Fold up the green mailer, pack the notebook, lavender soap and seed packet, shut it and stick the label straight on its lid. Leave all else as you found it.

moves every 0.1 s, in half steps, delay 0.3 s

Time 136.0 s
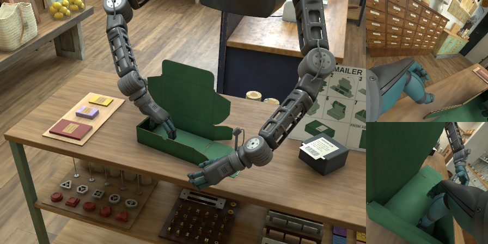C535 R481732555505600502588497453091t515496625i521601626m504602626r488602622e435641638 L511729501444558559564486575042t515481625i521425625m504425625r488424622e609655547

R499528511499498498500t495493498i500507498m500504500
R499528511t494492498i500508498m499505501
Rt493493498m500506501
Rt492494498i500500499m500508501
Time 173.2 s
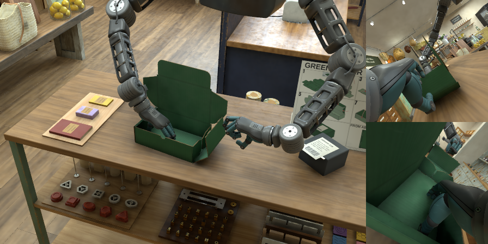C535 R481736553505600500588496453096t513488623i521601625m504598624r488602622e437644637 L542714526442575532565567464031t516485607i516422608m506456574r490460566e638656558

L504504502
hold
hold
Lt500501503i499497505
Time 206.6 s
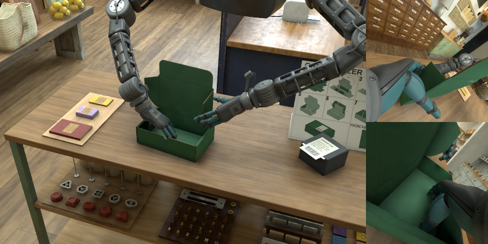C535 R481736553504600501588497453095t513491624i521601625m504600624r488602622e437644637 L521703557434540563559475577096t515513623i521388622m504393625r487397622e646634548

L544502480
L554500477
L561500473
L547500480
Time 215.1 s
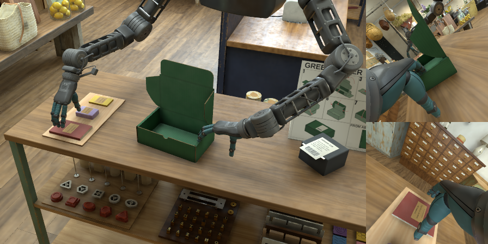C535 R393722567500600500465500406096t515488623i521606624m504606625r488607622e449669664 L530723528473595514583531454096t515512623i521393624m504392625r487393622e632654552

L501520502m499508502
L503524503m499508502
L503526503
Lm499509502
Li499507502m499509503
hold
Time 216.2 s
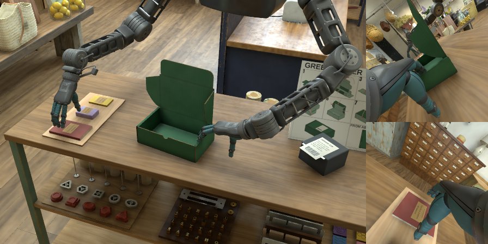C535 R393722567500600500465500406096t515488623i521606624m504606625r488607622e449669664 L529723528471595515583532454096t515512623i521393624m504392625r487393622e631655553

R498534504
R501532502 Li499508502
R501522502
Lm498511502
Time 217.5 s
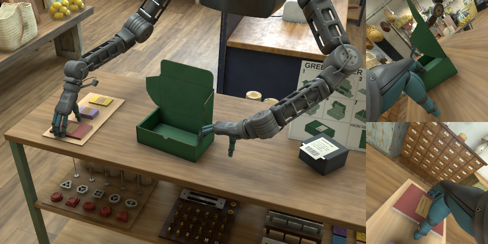C535 R391735567500600499465499406096t515488623i521606624m504605625r488607622e450669662 L529723529471595515582533454096t515512623i521395624m504394625r487393622e631655553

Rt500501500i500503500m500494500r500496500 Li500513503
R500502503m500494500r500496500 Lm499509502
Rm500494501r499500500
Rm500494501r500501500 Li499513503
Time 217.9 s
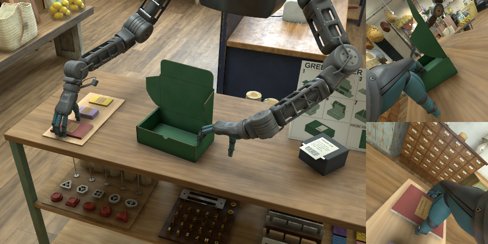C535 R391735567500600499465499406090t515496624i521600625m504602625r488601622e450669661 L529723529471594515582533454096t516512623i521396624m504394625r487393622e631655553

Rm500494500
Rm500494500 Lm499508502
Rt500509501i500495501m500498500
Rt500518502i500491502m500497501r500499500
Rt500525501i499487502m500494501r500498500 Lm499507502
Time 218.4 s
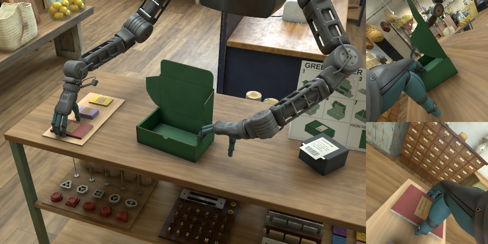C535 R391735567500600499465499406090t515495624i521601625m504598625r488600622e450669661 L529723529471594515582533454096t516512623i521396625m504395625r487393622e631655553

Rm500493501
Ri499488502m500491501r500498500
Rr500497500
hold
Lm498507502
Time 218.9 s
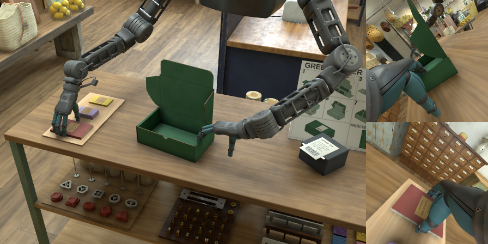C535 R391734568500600499465499406085t516498624i521598626m504598625r488598622e450669661 L529723529471594515582533454096t516512623i521396625m504394625r487393622e631655553

Lm498506502
hold
hold
hold
hold
hold
hold
Lm499506501
hold
hold
Lm499505502
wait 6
R501470502
R503438503
R503424500500498500500
R513432499500494497500
R527446498502488496500
R541460496502480496500 Li500513503
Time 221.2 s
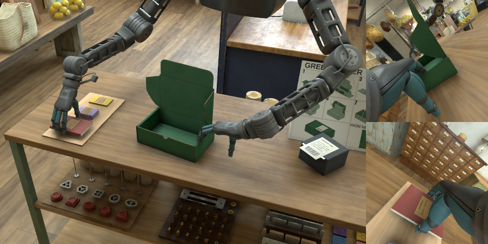C535 R391728568500600500465500406085t516498624i521598626m504598625r488598622e450669663 L529723529471595515583533454096t516512623i521395624m504393625r487393622e631655553

R556476494502472493500t499522501i501489502r500497501
R567486492503468492500
R571492491503464492500
R573494492503464492500
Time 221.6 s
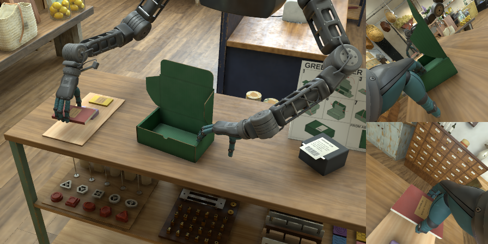C535 R397716567502600501474501403085t516498624i521598626m504598625r488598622e448668666 L529723529471595515583533454096t516512623i521395624m504393625r487393622e631655553

R573492492505464490500
R574492491505464490500
R573492489503464492500
R571492491502466490500
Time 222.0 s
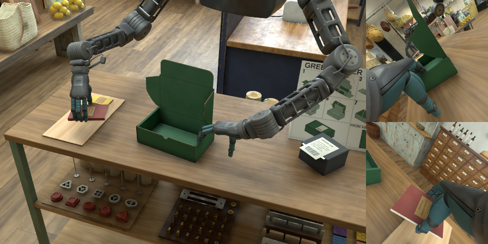C535 R412714565507600504499504400085t515498625i521598626m504598625r488598622e448669666 L529723528471595515583533454096t516512623i521395624m504393625r487393622e631655553

R573494492504466489500
R574494491505464490500
R574492491503464492500 Li499513503
R573492492503466492500e515502468
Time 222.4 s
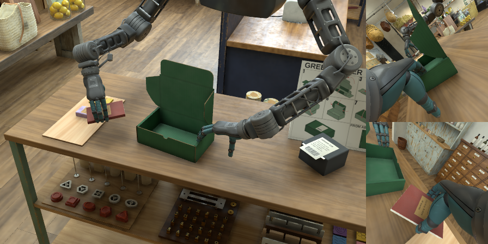C535 R428712563512599509526505404085t515498625i521598626m504598625r488598622e449668663 L529723528471595515583533454096t516512623i521395624m504393625r487393622e631655553

R574492491503466492500
R574494491503464492500
R573494492505464490500
R573492492505464490500
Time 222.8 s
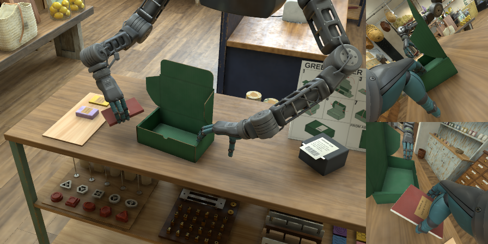C535 R445710561515598515551505414085t515498625i521598626m504598625r488598622e451669657 L529723529471595515583533454096t516512623i521395624m504393625r487393622e631655553

R574492491503466492500
R574494491503466492500
R571500491505470490500
R567508489506476492500 Lm499506502
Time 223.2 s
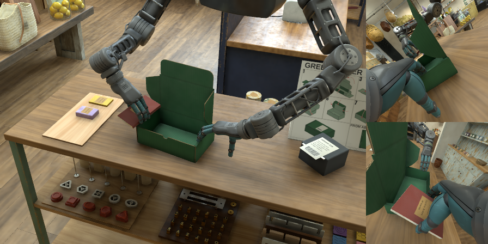C535 R461708559516596521573503432085t515498625i521598626m504598625r488598622e453668649 L529723528471595515583533454096t516512623i521395624m504393625r487393622e631655553

R563520490508486493500e516496470
R554530492509494495500t501522501i499489501m500492500r500498500e506494479
R531522496e499494490
hold
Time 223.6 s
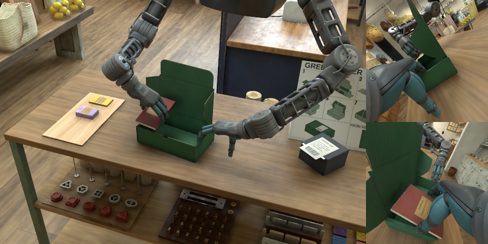C535 R476708557516595528586500449085t515498625i521598626m504598625r488598622e458667641 L529723528471595515583533454096t516512623i521395624m504393625r487393622e631655553

hold
Lm499507502
hold
hold
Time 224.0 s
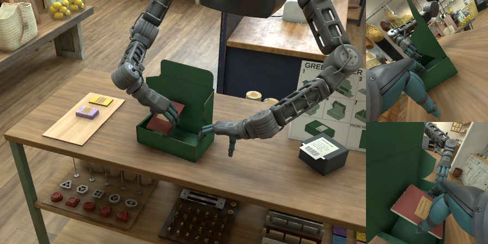C535 R484712556517593532588500452085t515498625i521598626m504598625r488598622e459666638 L529723528471595515583533454096t516512623i521395624m504393625r487393622e631655553

hold
hold
hold
hold
hold
hold
hold
Lm498507502
hold
hold
Lm499507502
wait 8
Re489492502 Li500513503
Re469480501
Re456470501
Re455466500
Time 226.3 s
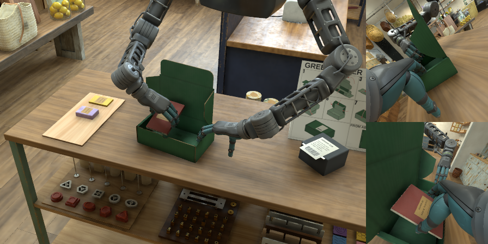C535 R484712556517593532588500452085t515498625i521597626m504598625r488598622e459666638 L529723529471595515583533454096t516512623i521395624m504394625r487393622e631655553

Re456462498
R498500501e459460496
Re462458493
Re467458492
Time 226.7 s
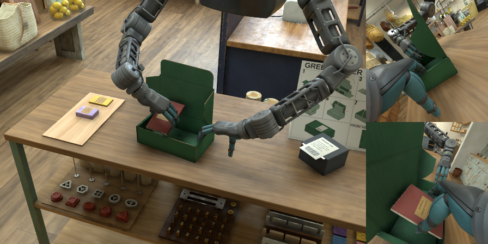C535 R484712556517593532588500452085t515498625i521597626m504598625r488598622e451660638 L529723528471595515583533454096t516512623i521395624m504394625r487393622e631655553

Re470456489
R500500500499500498500e474456488
Re477456489
Re480454486
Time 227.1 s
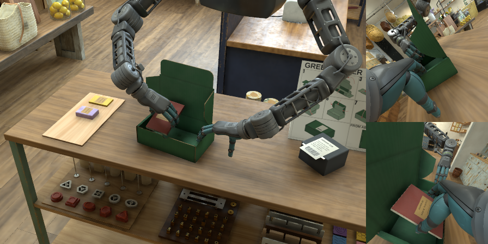C535 R484713556517593532588501452085t515498625i521597626m504598625r488598622e442651636 L529723529471595515583533454096t516512623i521395624m504394625r487393622e631655553

Re483454483
R498498501e486454483
Re489454481
Re493460482
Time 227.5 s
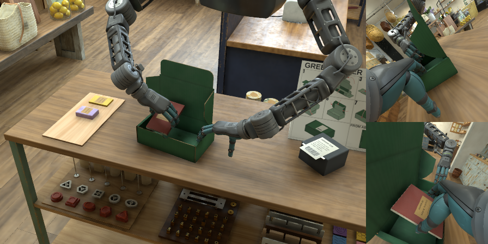C535 R484713556517593532588500452085t515498625i521597626m504598625r488598622e437641633 L529723528471595515583533454096t516512623i521395624m504394625r487393622e631655553

hold
Li499513503
hold
hold
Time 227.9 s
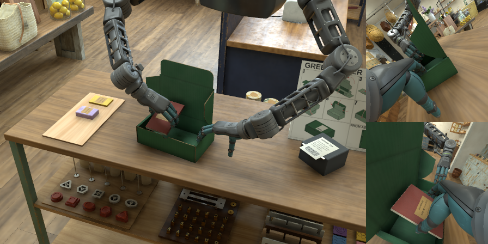C535 R484712556517593532588500452085t515498625i521597626m504598625r488598622e435632629 L529723528471595515583533454096t516512623i521395624m504394625r487393622e631655552

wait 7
Lm499506502
hold
hold
hold
hold
hold
hold
Rr500497501
Li500513503
hold
hold
Rr500498500
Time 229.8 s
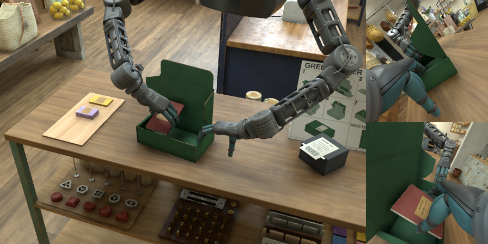C535 R484712556518593532588500452085t515498625i521597626m504598625r487598622e435632629 L529723529471595515583533454096t516512623i521395624m504393625r487393622e631655552

hold
hold
hold
Lm499507502
hold
Li499513503
hold
hold
hold
Rt500521501
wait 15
R508518501502502499500
R517536498
R516546500503500500500
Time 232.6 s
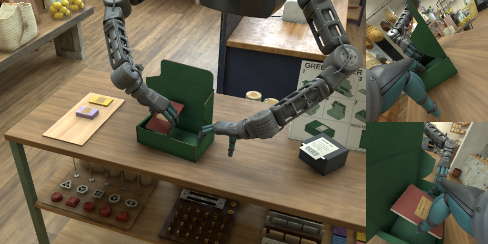C535 R484712556518593532588500452085t515498625i521597626m504598625r487598622e435632629 L529723528471595515583533454096t516512623i521395624m504394625r487393622e631655552

R506548500
R500548503498500501500
R501544504496500501500
R501536504493500504500
